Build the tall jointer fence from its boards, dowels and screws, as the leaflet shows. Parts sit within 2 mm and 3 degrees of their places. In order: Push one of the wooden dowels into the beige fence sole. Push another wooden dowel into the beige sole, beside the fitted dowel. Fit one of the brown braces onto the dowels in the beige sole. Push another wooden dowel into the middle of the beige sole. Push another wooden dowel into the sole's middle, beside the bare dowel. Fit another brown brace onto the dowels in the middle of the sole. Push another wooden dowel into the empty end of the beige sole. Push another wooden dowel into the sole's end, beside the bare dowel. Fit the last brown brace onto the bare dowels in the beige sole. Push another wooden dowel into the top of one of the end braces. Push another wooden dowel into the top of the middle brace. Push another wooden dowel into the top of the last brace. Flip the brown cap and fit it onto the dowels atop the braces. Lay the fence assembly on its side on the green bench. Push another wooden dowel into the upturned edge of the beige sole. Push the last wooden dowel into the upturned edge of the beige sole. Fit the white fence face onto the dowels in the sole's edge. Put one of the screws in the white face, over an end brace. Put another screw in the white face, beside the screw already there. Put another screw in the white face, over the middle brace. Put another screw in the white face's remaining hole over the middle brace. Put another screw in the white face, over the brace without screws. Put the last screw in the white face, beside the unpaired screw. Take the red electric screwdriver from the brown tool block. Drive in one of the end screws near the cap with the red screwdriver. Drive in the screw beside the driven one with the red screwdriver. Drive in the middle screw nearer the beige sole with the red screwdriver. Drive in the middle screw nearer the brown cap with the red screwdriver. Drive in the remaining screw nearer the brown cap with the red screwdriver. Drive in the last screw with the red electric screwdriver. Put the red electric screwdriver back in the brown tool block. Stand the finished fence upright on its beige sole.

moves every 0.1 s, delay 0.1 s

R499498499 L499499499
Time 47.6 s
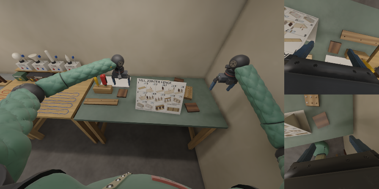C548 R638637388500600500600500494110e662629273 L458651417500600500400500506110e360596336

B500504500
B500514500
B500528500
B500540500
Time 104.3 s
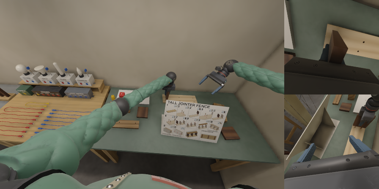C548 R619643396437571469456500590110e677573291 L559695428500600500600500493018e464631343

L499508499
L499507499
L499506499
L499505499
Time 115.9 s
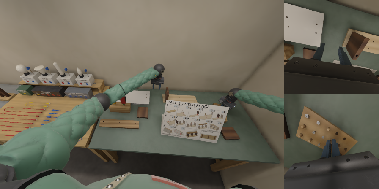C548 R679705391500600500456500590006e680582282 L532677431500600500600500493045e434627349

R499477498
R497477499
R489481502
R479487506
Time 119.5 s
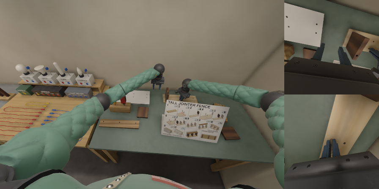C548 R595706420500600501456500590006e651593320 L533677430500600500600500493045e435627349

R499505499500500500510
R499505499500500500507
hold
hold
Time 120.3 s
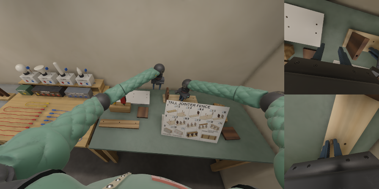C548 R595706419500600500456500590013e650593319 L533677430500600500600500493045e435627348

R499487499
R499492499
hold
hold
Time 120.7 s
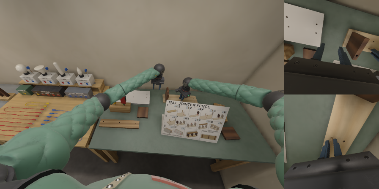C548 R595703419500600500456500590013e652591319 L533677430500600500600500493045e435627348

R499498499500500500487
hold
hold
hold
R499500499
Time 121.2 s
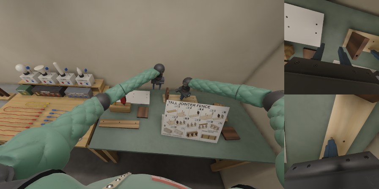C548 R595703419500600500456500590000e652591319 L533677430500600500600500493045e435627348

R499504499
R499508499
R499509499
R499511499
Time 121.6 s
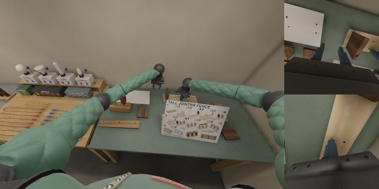C548 R595704420500600500456500590000e651592319 L533677430500600500600500493045e435627348

R499514499
R499514499
R499513499
hold
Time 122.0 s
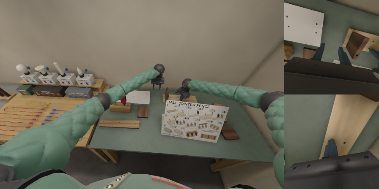C548 R596706421500600500456500590000e651594321 L533677431500600500600500493045e436627350

hold
hold
R499502499e494502505 L500491500503500500500
R499489499e498495504 L500482501506500499500
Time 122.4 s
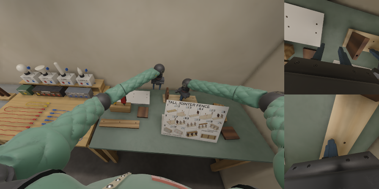C548 R596706421500600500456500590000e650594322 L533677432500600500600500493045e437627350

R498469499502500500500e506487499 L499473501509500499500
R499448499505500499500e512480496 L497466500511500499500
R498434498507500499500e516474493 L498462499512500499500
R499429498508500499500e516473492 L498465499511500499500
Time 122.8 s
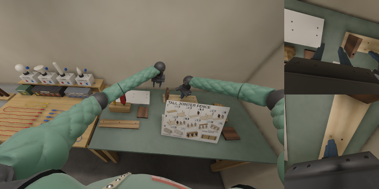C548 R595695419500600503456498590000e654587317 L533668430501599511600500493045e430625348

R499428500508500500500e513475494 L499474500509500499500
R499428503508500500500e512476493 L500481502507500500500
R499432503507500499500e509477495 L500491502
R499437502507500499500e508479495 L499497501501500500500
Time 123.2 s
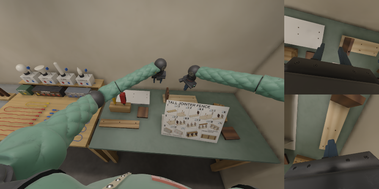C548 R595662421501599516456486589000e665572311 L533656432501597526600501493045e427622351

R499442502506500500500e506482496
R498453500505500500500e504487497
R499465499504500499500e501492500
R499476498503500499500e498494504
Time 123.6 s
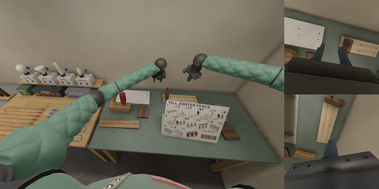C548 R595643422502597524456480587000e668565307 L533657432501597526600501493045e426622350

R498487499e496498506 L499499499
R499494500e496502505
hold
hold
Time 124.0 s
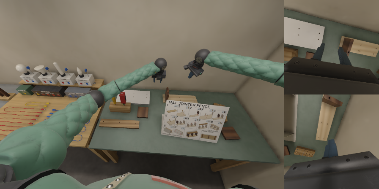C548 R595636422503596526456478587000e669563307 L533656432501597526600501493045e426622351

hold
hold
hold
L498497499
hold
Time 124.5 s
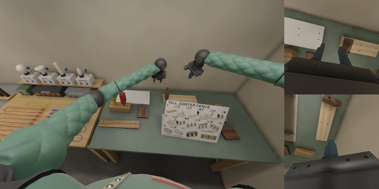C548 R595636422502596526456478587000e669563307 L533657432501597526600501493045e426623351

hold
hold
B500500495
B500500482
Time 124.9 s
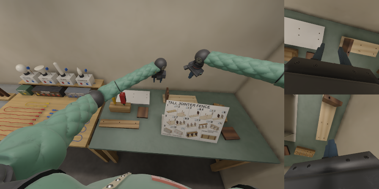C548 R595637422502596526456478587000e669563307 L533657432501597526600501493045e426622350

B500499464
B500498449
B500498440
B499498437
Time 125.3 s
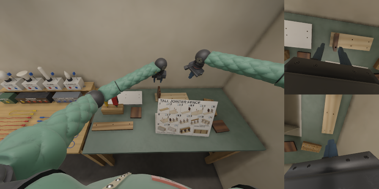C548 R596636421503597526456478587000e669563310 L534657432502597526600500493045e424622348

B499499444
B500499456
B500499473
hold
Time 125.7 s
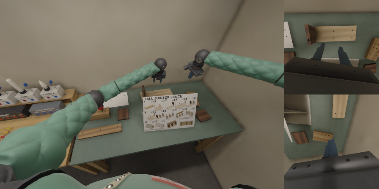C548 R594636422502596526456477587000e667563309 L532656433501597526600501493045e423623350

hold
hold
hold
hold
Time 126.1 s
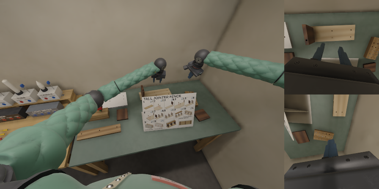C548 R596637422503597526456478587000e670563306 L533657432501597526600500493045e427622350

hold
hold
hold
hold
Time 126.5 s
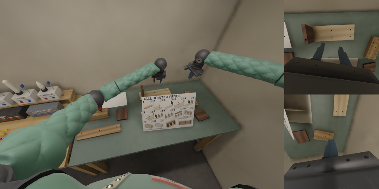C548 R595637422502596526456478587000e669563307 L533656432501597526600501493045e425622351

L498499499
R500499499500500500510
R504506501499500500506
R509515504498500500509
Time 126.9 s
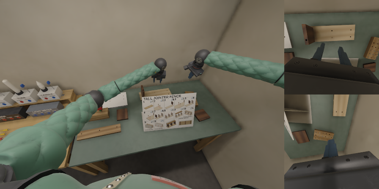C548 R596638422502597526456478587010e670563307 L533657432501597526600500493045e426623350

R514526508496500500500
R518534511495500500510 L499498499
R523544514494500500500
R527549517494500500507e480522521
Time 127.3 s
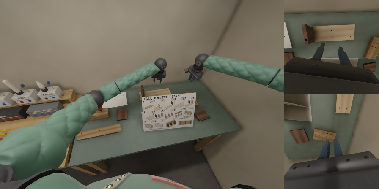C548 R602650426502598520456483588014e667567309 L533656432501597526600501493045e426623351

R529554518493500501500e476524524
R530554518493500501500e472526527
R530554517493500500500
R529551517493500500500
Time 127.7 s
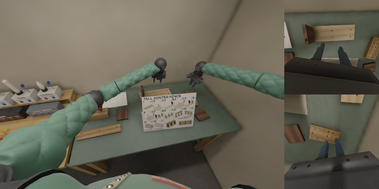C548 R615673434501600509456492589021e661576315 L533656432501597526600501493045e426622350

R524549513494500500500
R518543510496500500500
R510533505498500499500
R503523501
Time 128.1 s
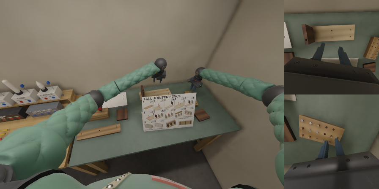C548 R625693440500600500456500590021e650587322 L533656432501597526600501493045e426622350

R500511499
hold
hold
hold
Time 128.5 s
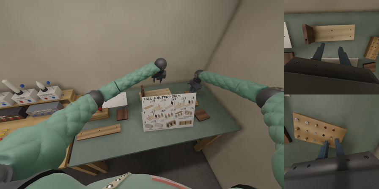C548 R625698440501600500456500590021e647591324 L533656432501597526600501493045e426622350

R499498499
hold
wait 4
R500497498
hold
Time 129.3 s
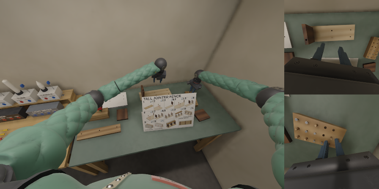C548 R625698440501600501456500590021e647591324 L533656432501597526600501493045e426622350

hold
hold
R500502507e476508518
R501506515
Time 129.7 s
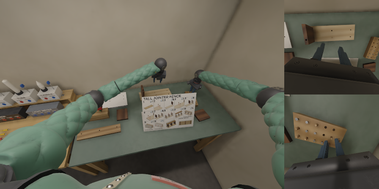C548 R626698441501600501456500590021e646591325 L533656432501597526600501493045e426622350

R500509518
R500510513
R499511506
R500510500
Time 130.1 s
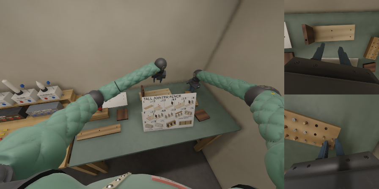C548 R627703447501600500456500590021e639594329 L533657432501597526600500493045e426622350

R499505498
hold
R499497499
R499498499500500500478
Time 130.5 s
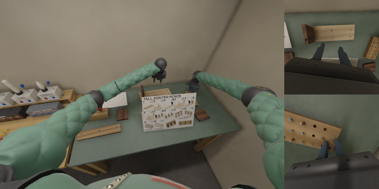C548 R626706447501600501456500590021e637596330 L533656432501597526600501493045e426623350

hold
hold
R499497499
hold
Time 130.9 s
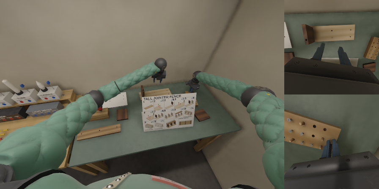C548 R627706447501600500456500590006e636596330 L533656432501597526600501493045e426622350

hold
R499489499 L491498496
R499482499 L482498492
R499477499 L471498487
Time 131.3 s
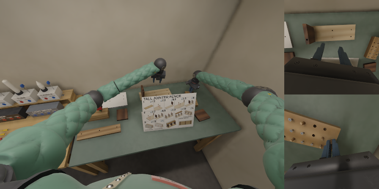C548 R626703447501600500456500590006e638594329 L530656430501597526600501493045e422623349

R496478498 L464498483
R491481498 L455498481
R484484500e485498512 L447499477
R470490501e480501515 L442500475
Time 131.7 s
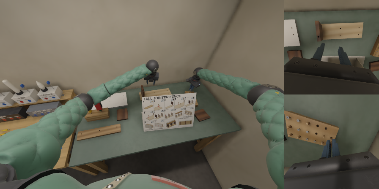C548 R624696447501600501456500590006e641592329 L515656424501596526600500493045e410625346

R457495501e475505517 L441499475
R445500500e470509519 L442499475
R438499502e466509521 L447498477
R433499502e462510523 L455499479
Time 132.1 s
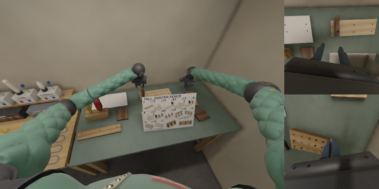C548 R606695448501600500456500590006e638590332 L492656414502596526600500493045e387626336

R435498501e461510523 L464499484
R433498501e458511523 L473499488
R433499502e455511522 L482499492
R433499502500500501500e453511522 L491499495
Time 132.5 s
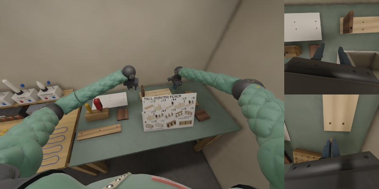C548 R580695449501600500456500590006e628591339 L479656409502597526600500493045e373625328

R433499502e451510521
R434499501e449510521
R436499501e447510519
R444500501e449511516
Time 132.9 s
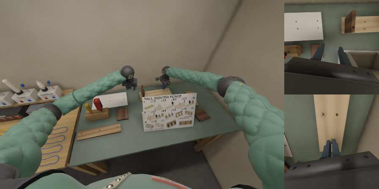C548 R549696450500600500456500590006e609594347 L477656408502597526600500493045e372625326

R452502500e452512513
R471508500e460514509
R488513499
R497510498 L502498499
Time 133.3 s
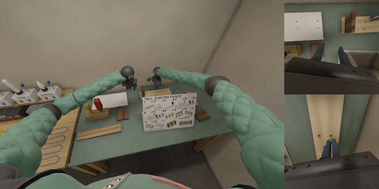C548 R535698451500600500456500590006e600595350 L478656408502597526600500493045e372625326

hold
hold
hold
hold
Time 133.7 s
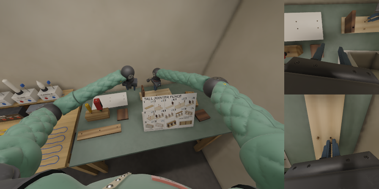C548 R534701451500600500456500590006e598597350 L478656408501597526600500493045e372625326

hold
R501499499 L502499499
L504499499
hold
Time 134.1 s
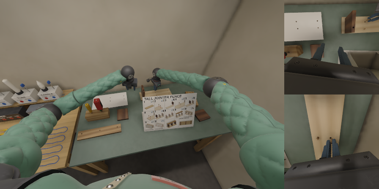C548 R534701451500600500456500590006e598597350 L478656408502597526600500493045e372625327

hold
hold
hold
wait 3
R503503498
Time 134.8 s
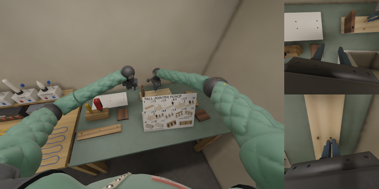C548 R534701451500600500456500590006e598597350 L478656408502597526600500493045e372625327

R505508497
R504509497
R502507498
R501506499
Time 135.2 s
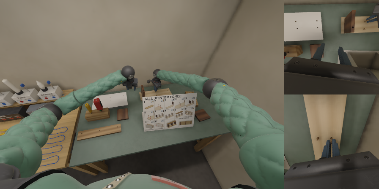C548 R535704450500600500456500590006e598599349 L478656408502597526600500493045e372625327

R501506498
R501503498
R501501498
hold
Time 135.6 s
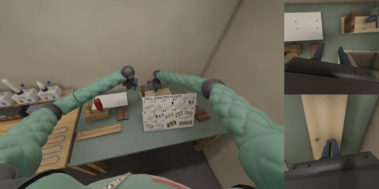C548 R536706451500600500456500590006e596601349 L478656408502597526600500493045e372625327

hold
R501503498
R501505498499500500510
R501505498499500500507
hold
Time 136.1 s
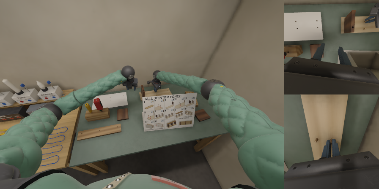C548 R535707451500600500456500590006e595601350 L478656408502597526600500493045e372625327

hold
R501496499
R501491498
R501486498
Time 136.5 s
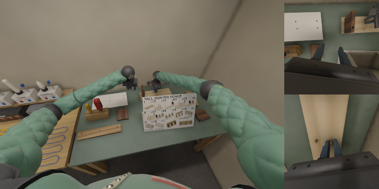C548 R536708450500600499456501590013e595602349 L478657408502597526600500493045e372625327

R501485498
R500487499
R500492499
hold
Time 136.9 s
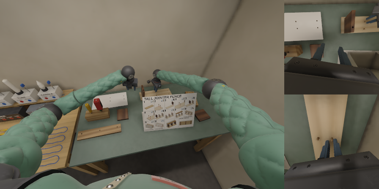C548 R535703450500600499456501590013e597600349 L478656408502597526600500493045e372625327

hold
R501498499501500501487
hold
R501498498500500500500
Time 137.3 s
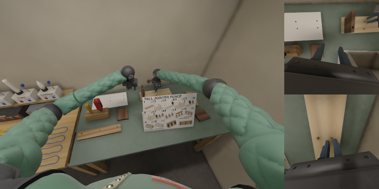C548 R535703450500600500456500590013e598599349 L478656408502597526600500493045e372625327

hold
hold
R501502499e482504503
R501506499
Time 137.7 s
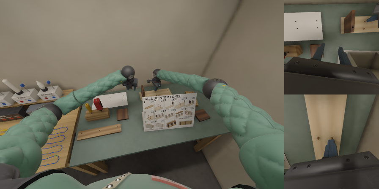C548 R535703450500600499456501590000e597599349 L478656408502597526600500493045e372625327

R501508499
R501510498
R501514498
R501515498
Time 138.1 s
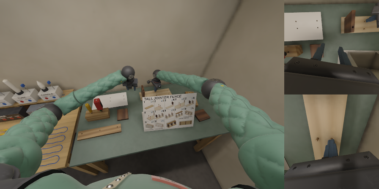C548 R535705451500600500456500590000e596600350 L478657408502597526600500493045e372625327

R501514498
hold
hold
R501502498
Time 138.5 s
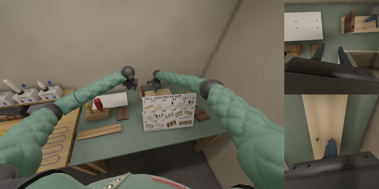C548 R536706452500600499456500590000e594601351 L478657409502597526600500493045e373626329

R503492497500501500510
R515483491500501501500
R530477481500501503525e537490492
R546480472499501504500e549492484
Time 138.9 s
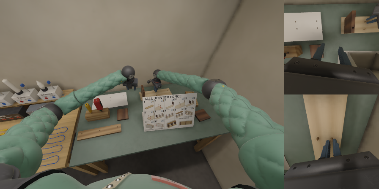C548 R539703448499600499457501590020e607597346 L479657408502597525600500493045e373625326

R555487466499502505517e552497479
R560493464498502505500e552501473
R561495465498502505517e549501471
R559495467497502505500e545500470
